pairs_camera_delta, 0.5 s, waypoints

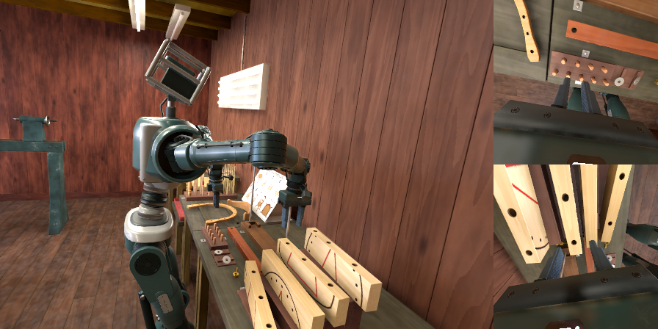R 160 209 952, -9 98 20, -91 1 -42, 51. L -156 204 1361, -2 98 21, 34 20 -92, 22. Base. Camera 653, 8 -98 -19

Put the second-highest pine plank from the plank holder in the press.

R: position x=+4 y=+23 z=-8 rotation rx=+0.0 ry=+3.6 rz=+0.2 | L: position x=-46 y=+93 z=+18 rotation rx=+0.4 ry=+0.2 rz=-1.3
